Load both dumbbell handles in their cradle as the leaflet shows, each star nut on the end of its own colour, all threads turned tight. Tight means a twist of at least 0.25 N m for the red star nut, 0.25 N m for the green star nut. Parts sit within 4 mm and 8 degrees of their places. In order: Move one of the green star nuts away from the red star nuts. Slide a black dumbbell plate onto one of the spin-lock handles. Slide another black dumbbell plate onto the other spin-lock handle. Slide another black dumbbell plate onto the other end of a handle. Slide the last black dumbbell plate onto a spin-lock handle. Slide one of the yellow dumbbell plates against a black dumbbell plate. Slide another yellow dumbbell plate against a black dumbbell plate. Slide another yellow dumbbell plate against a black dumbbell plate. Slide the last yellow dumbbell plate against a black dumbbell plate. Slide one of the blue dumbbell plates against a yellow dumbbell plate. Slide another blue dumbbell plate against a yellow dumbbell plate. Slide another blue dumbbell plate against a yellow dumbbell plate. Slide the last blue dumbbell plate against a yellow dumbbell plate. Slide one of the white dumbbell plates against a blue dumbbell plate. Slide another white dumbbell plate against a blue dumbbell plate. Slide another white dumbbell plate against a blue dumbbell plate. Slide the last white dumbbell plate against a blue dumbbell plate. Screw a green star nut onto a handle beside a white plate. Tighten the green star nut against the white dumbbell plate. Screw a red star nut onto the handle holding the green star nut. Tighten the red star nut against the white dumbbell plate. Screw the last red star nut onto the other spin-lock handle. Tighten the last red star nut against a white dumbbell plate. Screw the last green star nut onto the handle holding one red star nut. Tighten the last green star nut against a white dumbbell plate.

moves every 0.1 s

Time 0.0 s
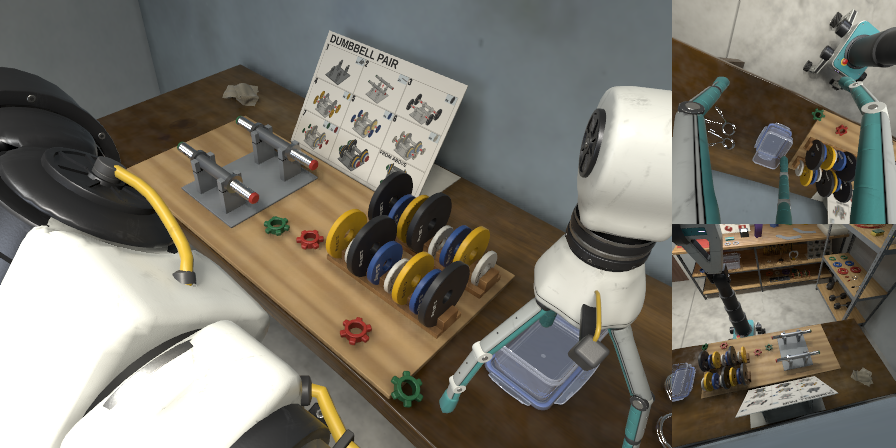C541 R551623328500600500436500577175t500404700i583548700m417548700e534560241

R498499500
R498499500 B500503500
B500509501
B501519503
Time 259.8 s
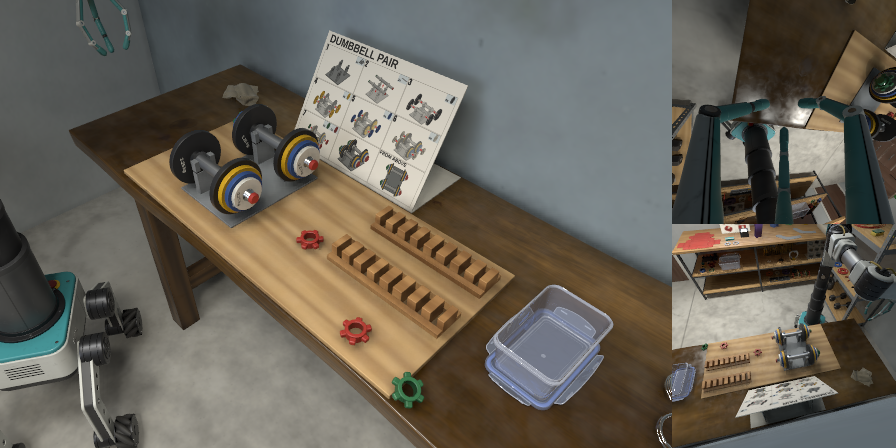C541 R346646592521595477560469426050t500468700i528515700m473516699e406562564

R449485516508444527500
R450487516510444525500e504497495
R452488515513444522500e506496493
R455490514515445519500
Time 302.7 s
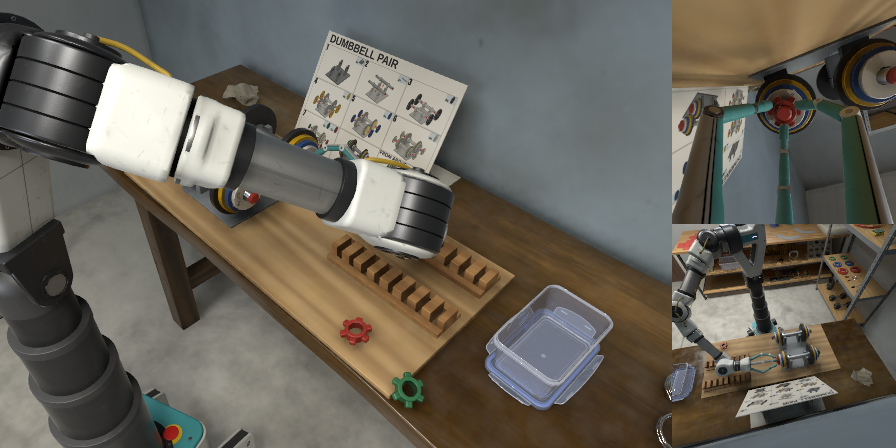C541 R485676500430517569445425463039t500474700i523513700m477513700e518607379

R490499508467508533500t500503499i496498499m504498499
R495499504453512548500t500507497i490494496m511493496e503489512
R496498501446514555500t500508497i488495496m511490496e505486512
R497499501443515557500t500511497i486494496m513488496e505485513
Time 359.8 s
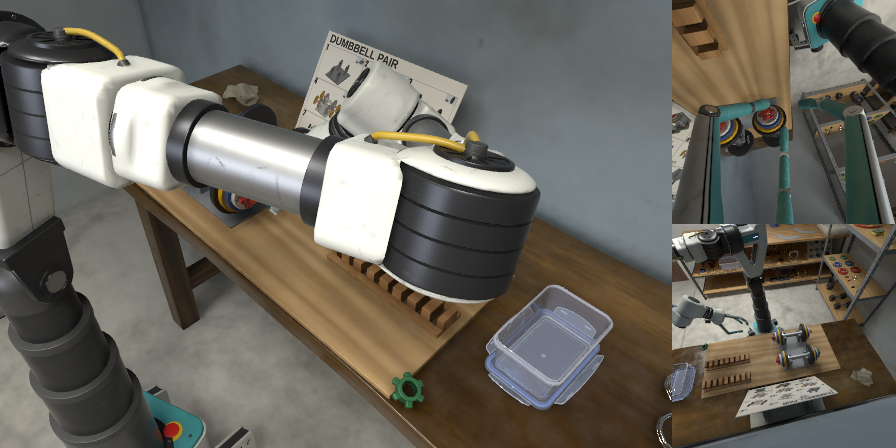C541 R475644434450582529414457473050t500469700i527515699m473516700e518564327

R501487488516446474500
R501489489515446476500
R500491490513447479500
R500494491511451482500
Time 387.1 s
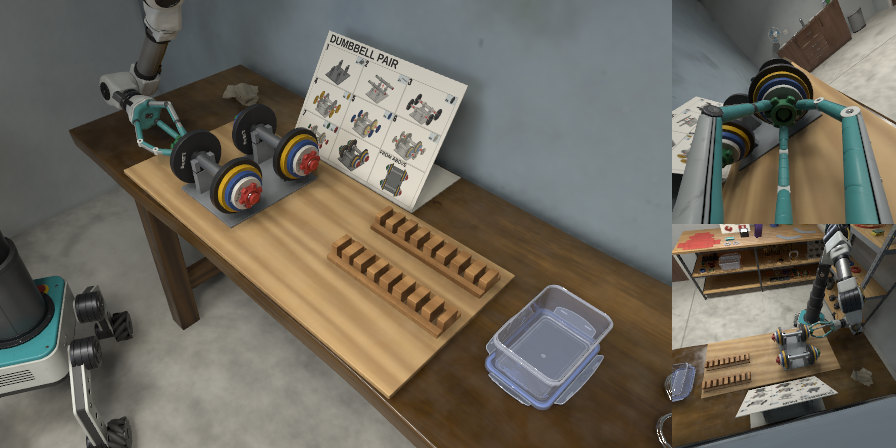C541 R403676521570514430466593485043t500472699i524514700m476514699e400592554

R487499511484497517500t500501500m501500500
R491498507467493534500t500504499i494496499m506497499e494500508
R496499502454491547500t500501500i501499500m501500500e496498506
R499499500448489554500t500499500
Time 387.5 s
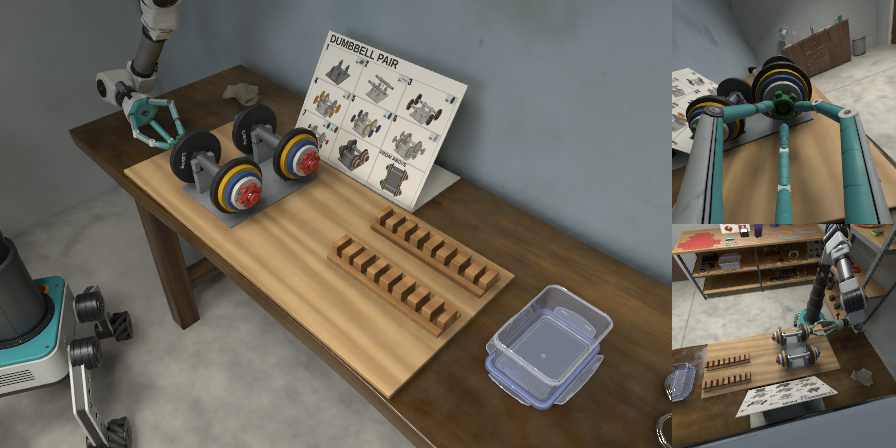C541 R400676524570514430445573460036t500475699i520513699m479512699e397592556

R499499499446489556500i503501500
R499499499445489557500
R499499499444489557500m499500500
R499499499444488557500
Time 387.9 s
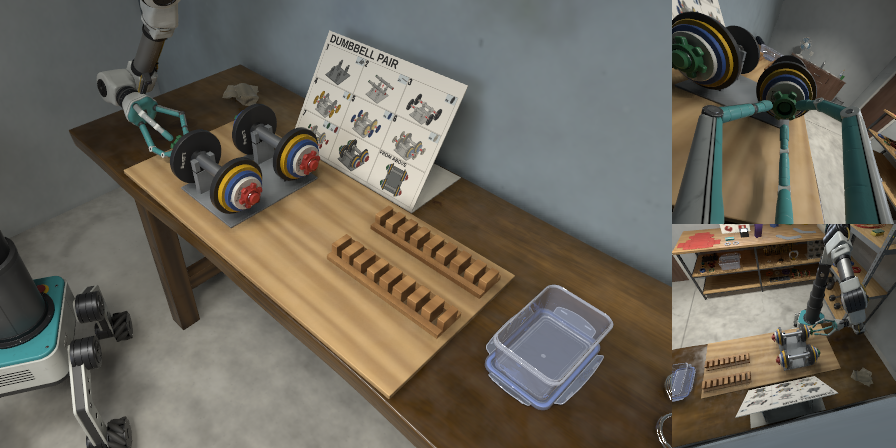C541 R400676525570514430429497429040t500473699i523514699m477514699e397592557

R499499499444488557500
R499498498444488557500e497499504
R500498498444489557500
R500499499444489557500
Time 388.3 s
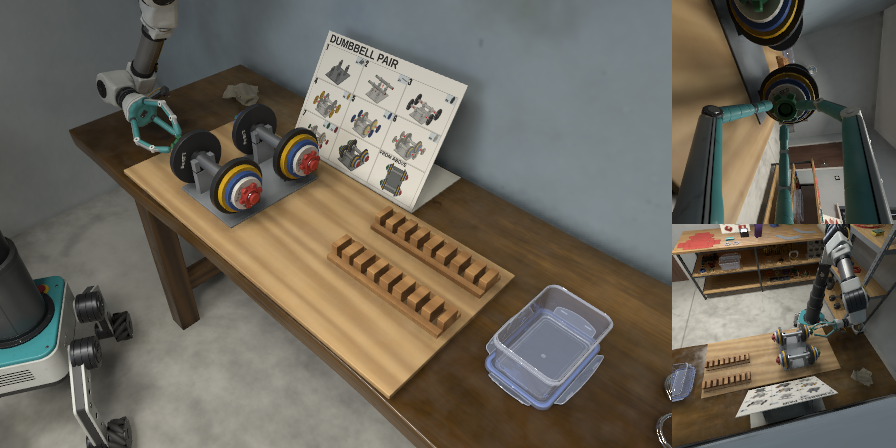C541 R400676524570513430464422449041t500473699i523514699m477514700e396592558

R499499499445489557500
R499499499445489557500
R499499499444489558500
R499499499444489558500e497499504
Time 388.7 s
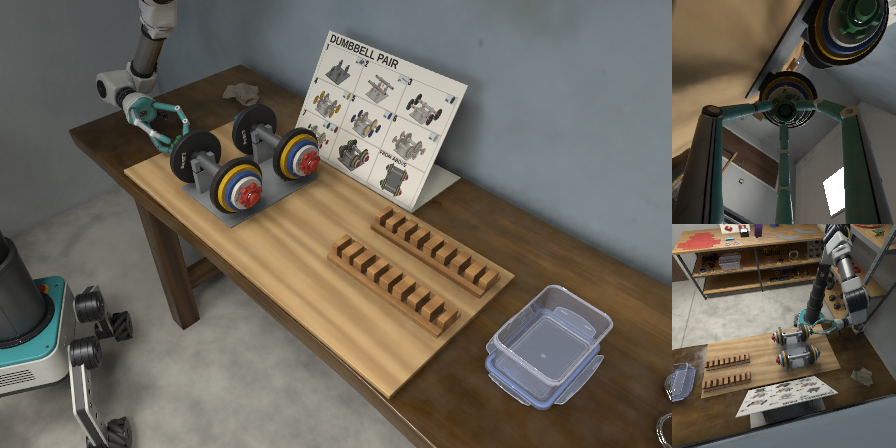C541 R400676524570513430524403506041t500473699i523514699m477514700e396592558

R500499499444489557500
R499499499445489557500
R500498499444489557500
R499499499444489557500
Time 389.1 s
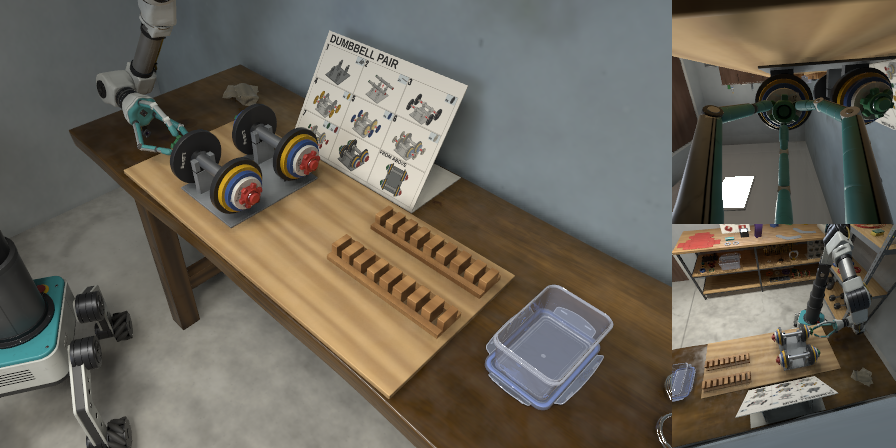C541 R400676525570513430567454558041t500473699i523514699m477514700e395591559

R499499498444489557500
R499499499444489557500
R499498499444489557500e499496503
R500498499446489555500
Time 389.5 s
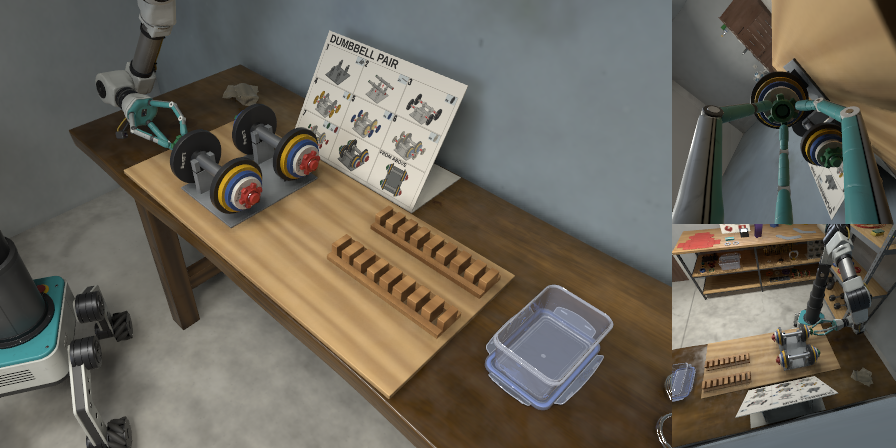C541 R400676525571514430561538569041t500473699i523514699m477514700e395591560

R499499499456491546500
R500499498468494533500
R506499491481497520500
R512499486493499507500
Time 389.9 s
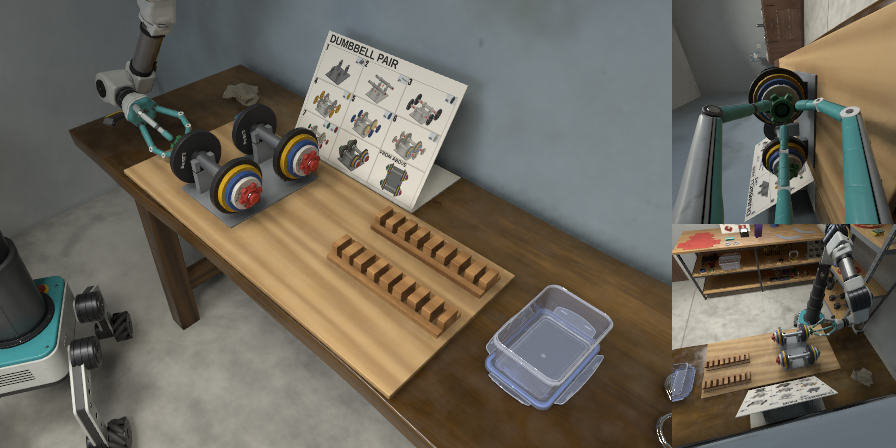C541 R401676524570514430530583548041t500473699i523514699m477514700e395590560

R512499486513503486500
R508499490532506467500
R503499495546509453500
R500499498553510446500
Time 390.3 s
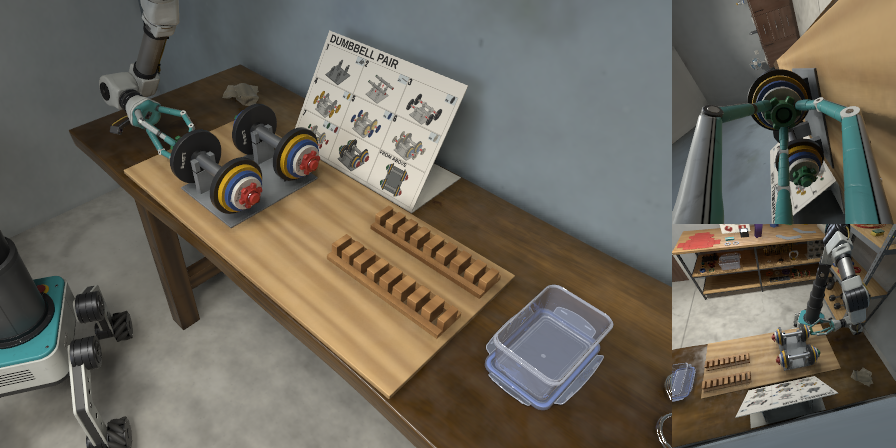C541 R404676521570514430550560563041t500473699i523513699m477513700e397589558

R500499498555511444500e501500499
R500499498556511443500
R500499499556511443500
R499499499556511443500
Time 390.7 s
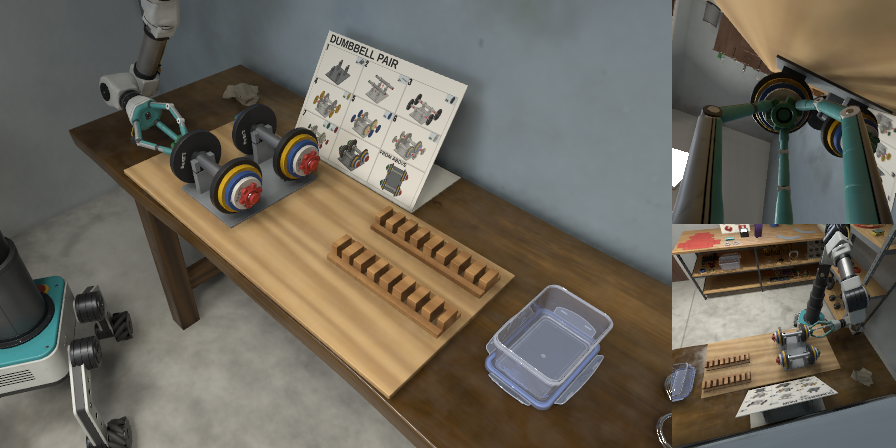C541 R404676521570513430571479567041t500473699i523513699m477514700e398590557

R500499498556511442500
R500499498557512442500t500501500
R500499499557511442500t500501501m500499500
R499499499556511443500e501499499
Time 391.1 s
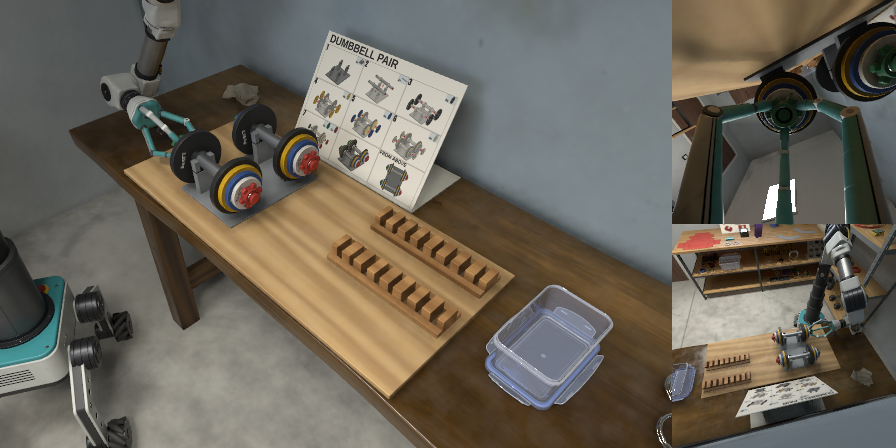C541 R404676521570513430541412524041t500473700i523513699m477514700e399590556

R499499499556511443500t500501500m500498500
R499499499556511443500
R500499498556511442500
R500499498556511442500
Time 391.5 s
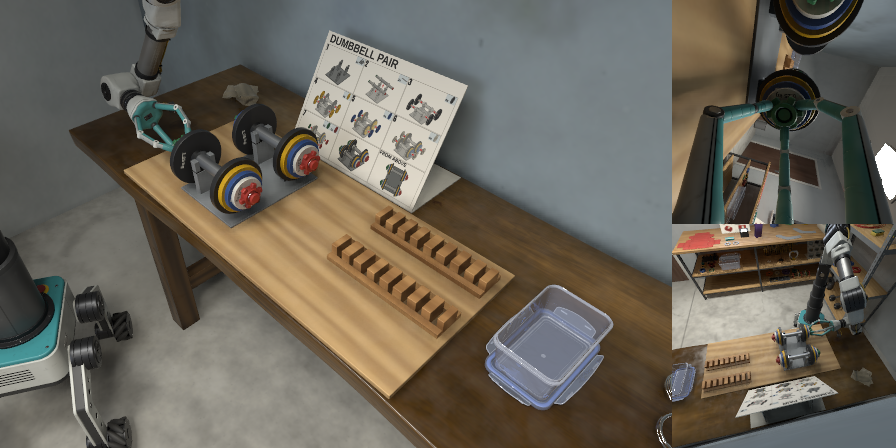C541 R404676520570514430482409464041t500473700i524513699m477514700e399590555

R500499498556511442500
R500499498556511443500m499497500
R500499498556511443500
R500499498556511443500i499501501e502499498
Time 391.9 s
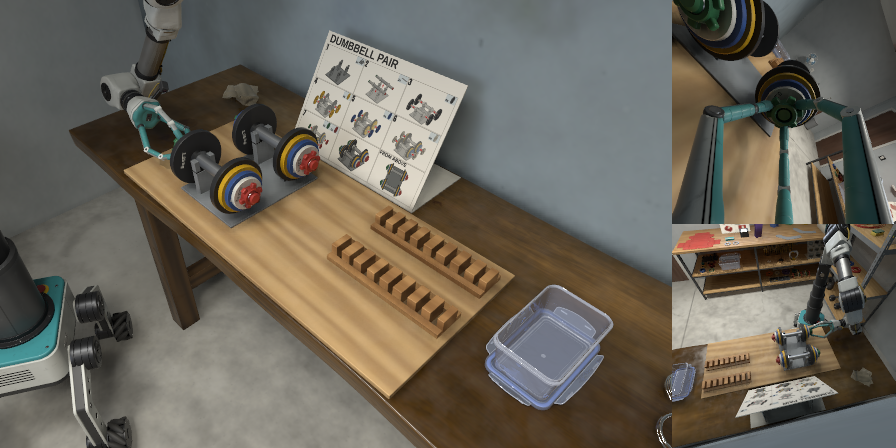C541 R404676520570514430435471430041t500473700i524513699m476514700e400591554

R500499499557512442500
R500499499557512442500
R500499499556512442500i498501500
R500499498554511445500m501498499
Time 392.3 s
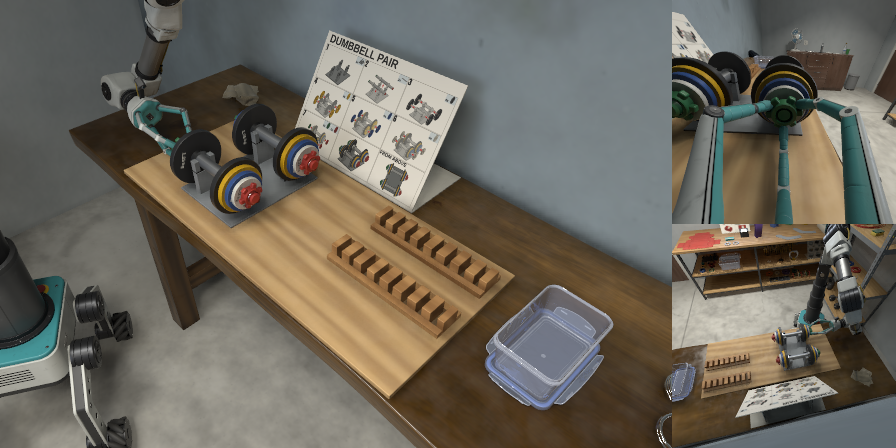C541 R405676520570514430435554447041t500473700i524513700m476513700e400591553

R499499498544509454500i498501499
R499499499533506467500m501499499
R499499499519504480500i498501499
hold
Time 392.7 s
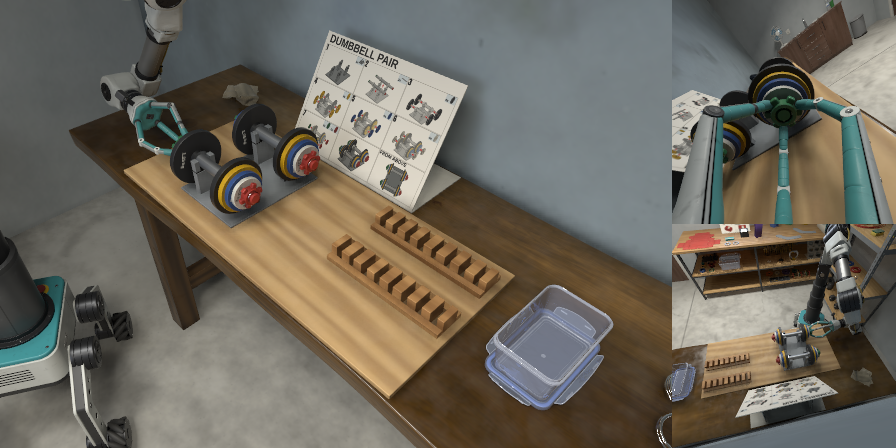C541 R405676520570514430463591482041t500473700i524513700m477512699e401592552

R499499499504501496500t500500499
hold
Rm500500501
Ri498502500
R498498500t500499501i499502500m499501501
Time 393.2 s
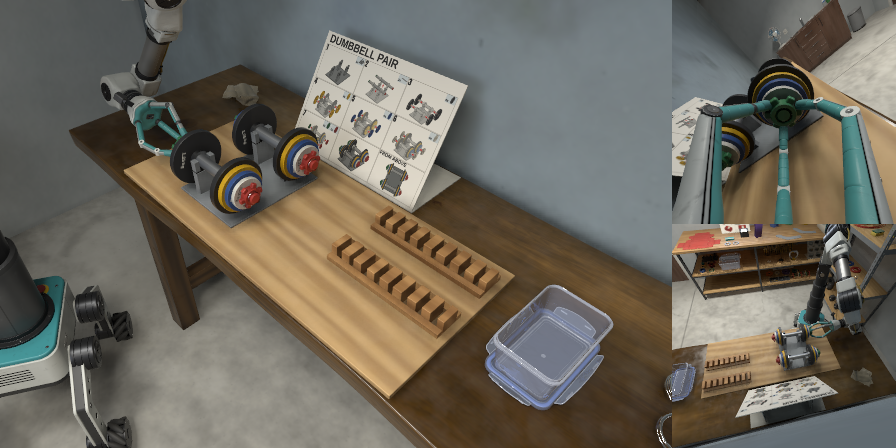C541 R405676520570514430466593485041t500473699i523513699m476513700e401592552

R492498506i499503500m499501500
R487499512497499503500i499501499m501500499e491502511
R487499512483496517500t500501500i499500500m501500500
R492499507467493534500i500499500
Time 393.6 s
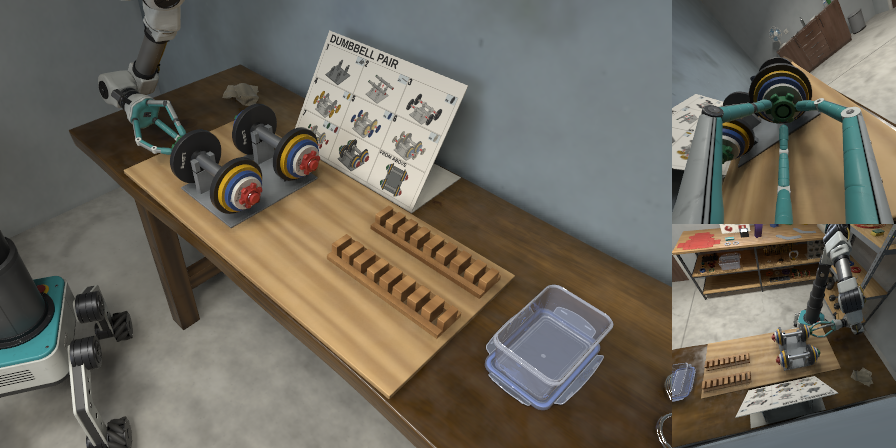C541 R402676523570514430462591481042t500472700i523515699m477513699e399592555

R496499502454491547500
R499499499448490554500
R499499499445489556500
R499499499445489557500
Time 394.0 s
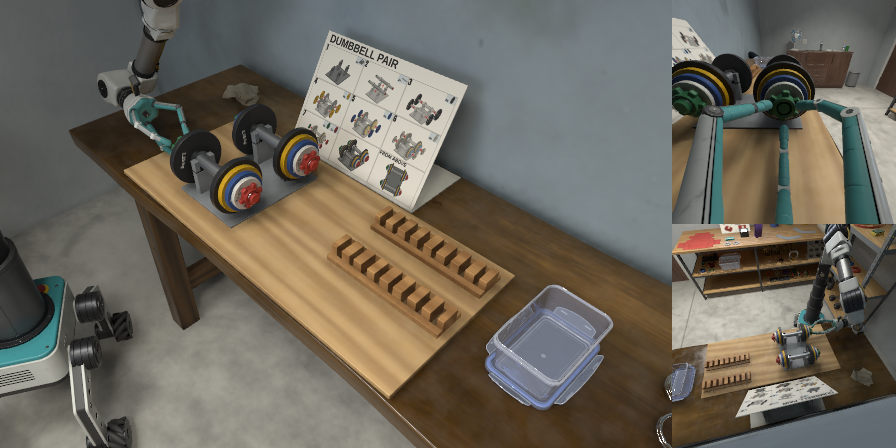C541 R401676524570514430431539439041t500472700i523514699m477513700e398592556

R499499498444489557500e498497504
R500499498444489557500
R500499499444488557500
R499499499445489557500
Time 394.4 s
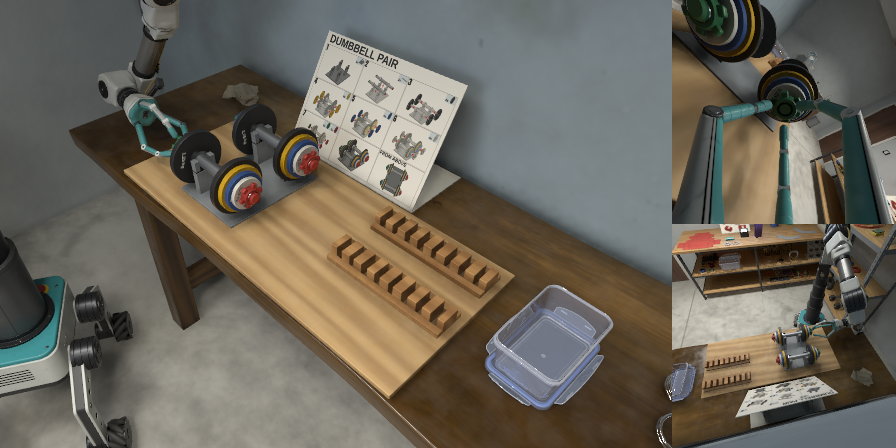C541 R401676524570514430441455433041t500472700i523514699m477513700e397592557

R499499499445489557500
R499499499445489557500
R499499499444489558500
R499499499444489558500e498497504
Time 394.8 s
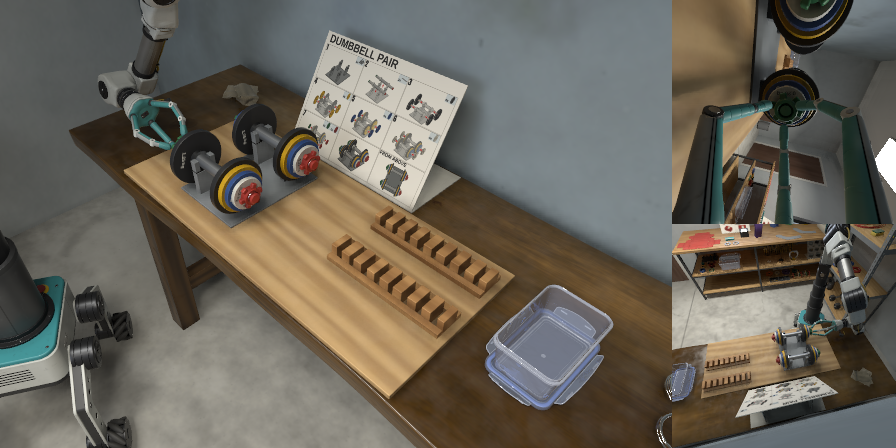C541 R401676524570513430493403475041t500472700i523514699m477513700e397592557

R499499499444489558500
R499498499445489557500
R499498499445489557500
R500498499445489557500
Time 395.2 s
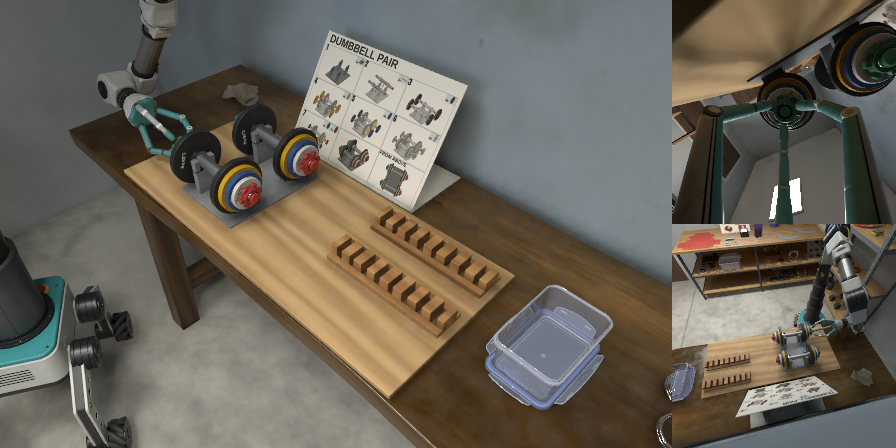C541 R401676524570513430550421535041t500472700i523514699m477513700e396591558

R500499499444489557500
R500499499444488558500
R499499499444488558500
R499499499444489558500e498497504
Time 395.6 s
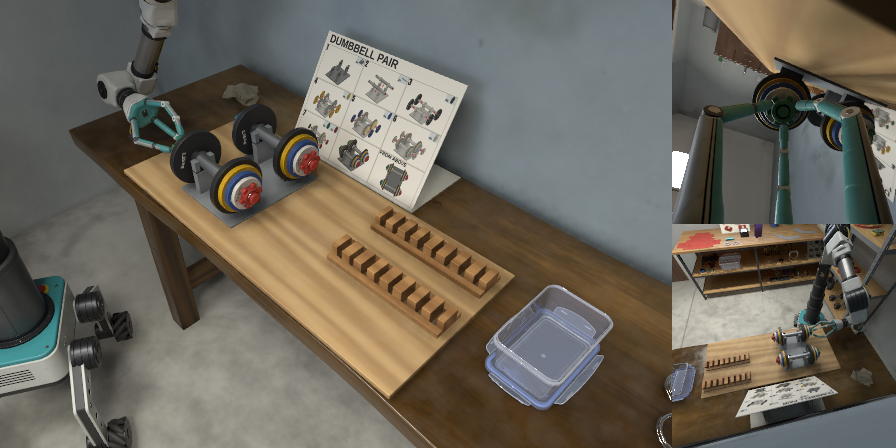C541 R401676524571514430571496571041t500472700i523514699m477513700e396591559

R499499498444489557500
R499499499446489555500
R499499499456491545500
R500498498468494533500
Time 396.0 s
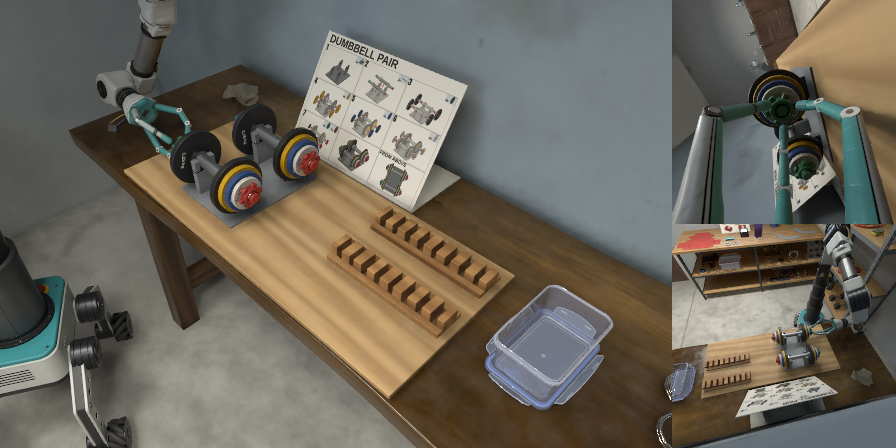C541 R401676524571514431542570557041t500472700i523514699m477513700e396590560

R506498491481497519500
R512498486493499507500
R512499486513503486500
R508499490532506467500
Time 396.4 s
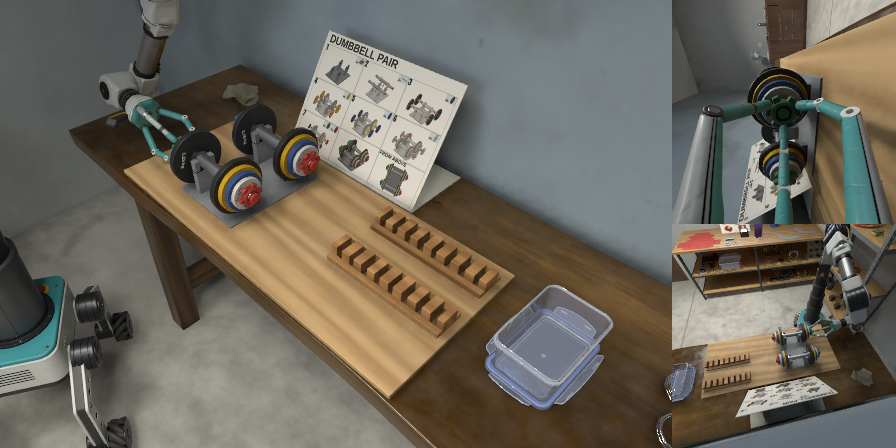C541 R404676521570514430532582548041t500472700i523514699m477513700e398589558

R503499495546509453500
R500499498553510446500t500501500
R500499498555511444500e500501499
R500499498556511443500
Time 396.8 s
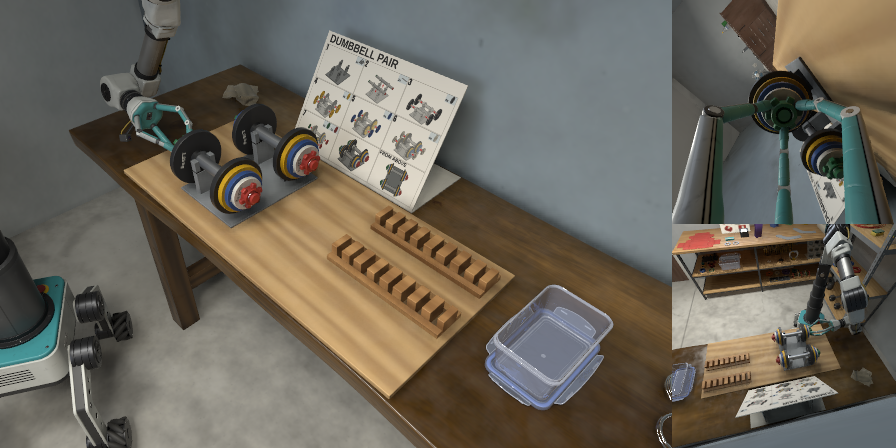C541 R405676520570514430566522571041t500473700i523514699m477514700e398590556

R500499499556511443500t500501499
R500499499556511443500
R500499499556511442500m500499499
R500499498557511442500
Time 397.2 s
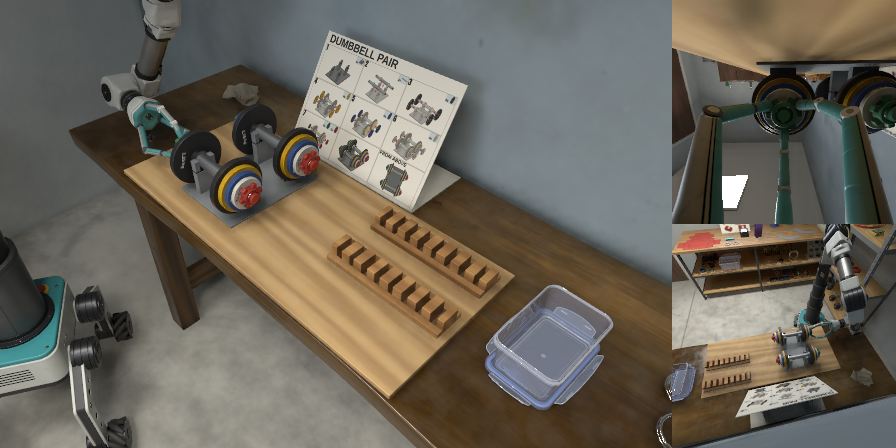C541 R405676520570513430562440551041t500473699i523514699m477514700e399590556

R499499498557511442500
R499499498557511443500i500500501m499499500e501500499
R499499499556511443500
R500499499556512443500
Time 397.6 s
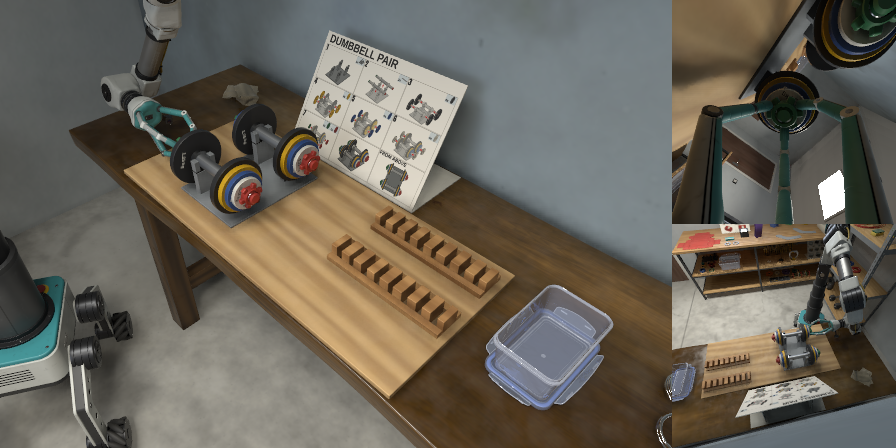C541 R405676520570514430512401493041t500473699i524514700m477514699e399590555

R500499499556512443500t500500501
R500499498556512442500m500498500
R500499498556511442500i499500499
R500499498556511442500m500497500
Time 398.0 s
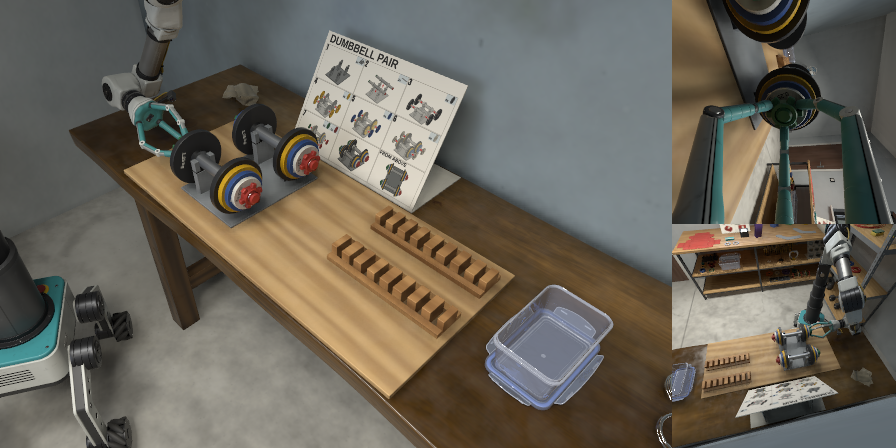C541 R405676519570514430454433441042t500473700i524513700m477514699e400590554

R500499499556511442500i498500499
R500499498556511443500e501499499
R499499499556511443500
R499499499556511443500i498501500
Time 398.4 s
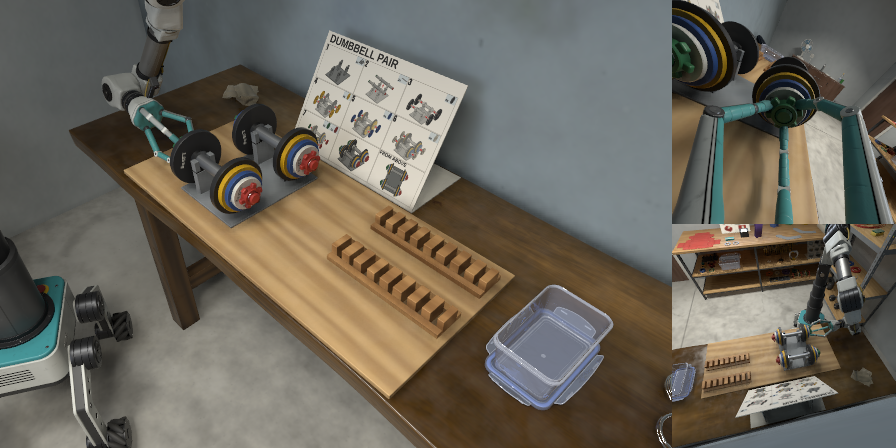C541 R406676519570514430429514431041t500473700i524513699m476513700e401591553

R499499499556511442500
R500499498554511444500
R500499498545509454500
R499499499533507467500m501499500
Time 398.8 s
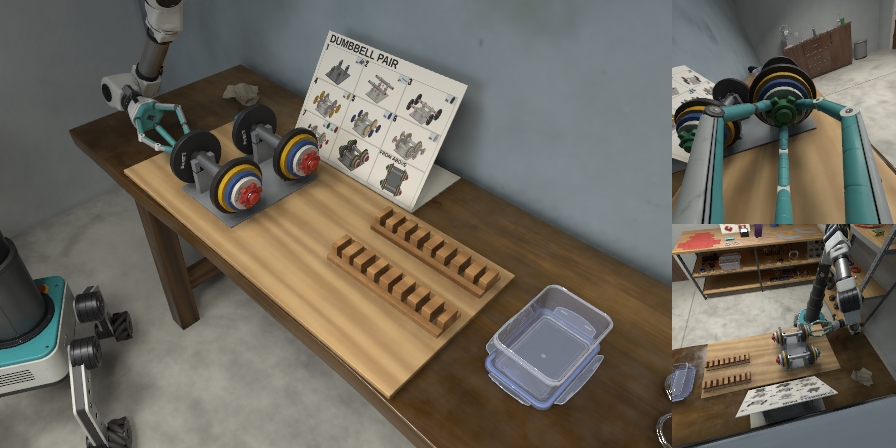C541 R406676519570514430452582468041t500473700i524513700m476513700e401591552

R499499499520504481500
R499499499t500500499
R499499499504501496500i498502500
hold
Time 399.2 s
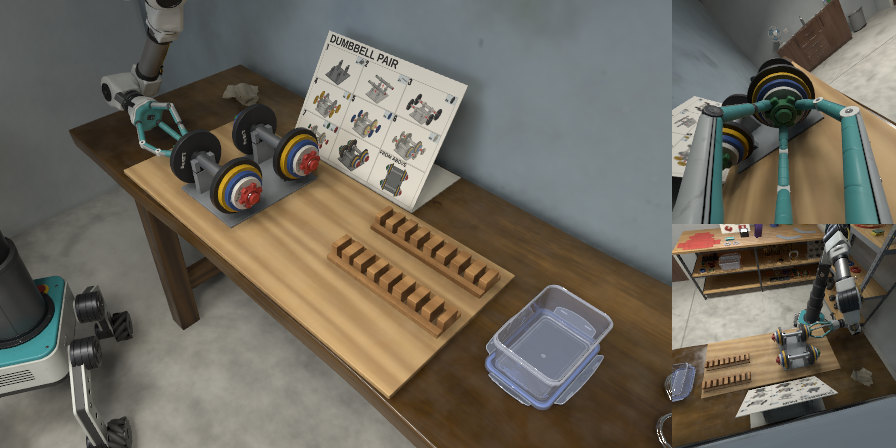C541 R406676519570515430466593485041t500473699i523513700m477513700e401591552

Rm501500500
Rt500501500m500501500
R498499500t500499500i499502499m499502500
R493499506i500502499
R487499511497499503500t500501500i499502500m500500499
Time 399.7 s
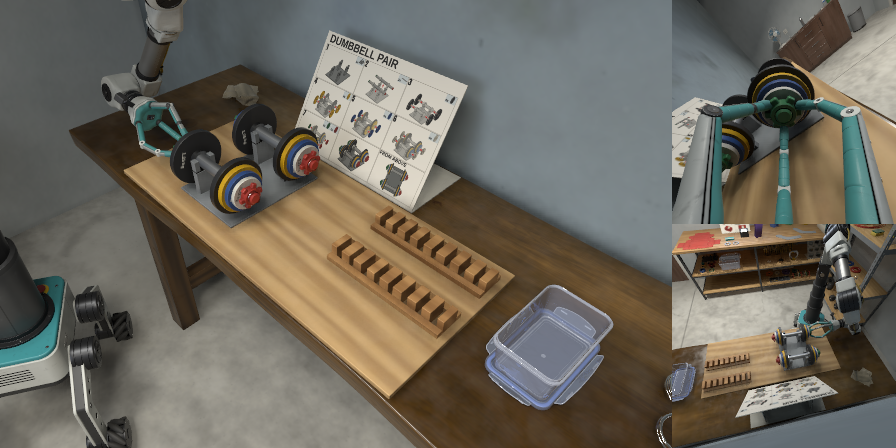C541 R405676520570514430466593485043t500472699i524514699m476514700e401591552

R487499511483497517500i497500500m503498500
R491498507467493534500t500508498i489493497m511493497e494500508
R497498502454491547500t500500501i501498500m499500500e496498506
R499499500448489554500t500498501m496502501
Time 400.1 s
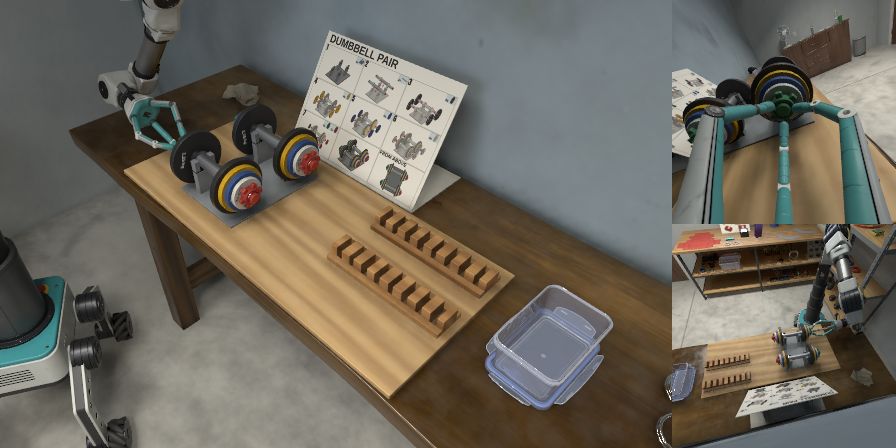C541 R402676523570514430445573460029t500477698i517511698m483510698e399592554

R499499499445489556500
R499499499445489557500
R499499499444489557500
R499499499444489557500
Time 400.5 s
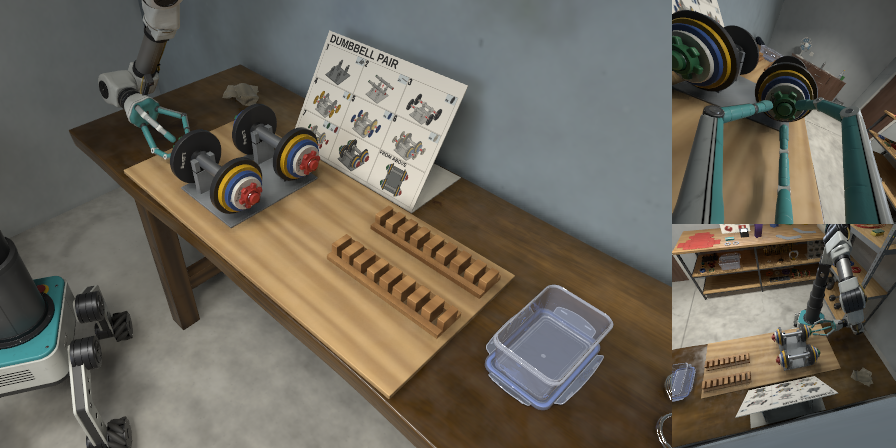C541 R402676523570514430429497429040t500473700i523513699m477513700e398592555

R499499499444489557500
R499499499445489557500e498498504
R500499498445489557500
R500499499445489558500
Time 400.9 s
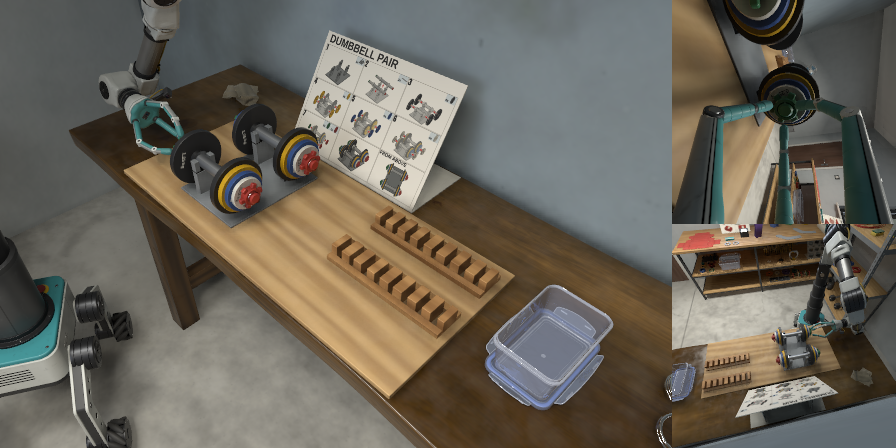C541 R402676523570513430464422449040t500473700i523513699m477513700e398592556

R499498499444489558500
R499498499444489558500
R499499499444488557500
R499499499445489557500
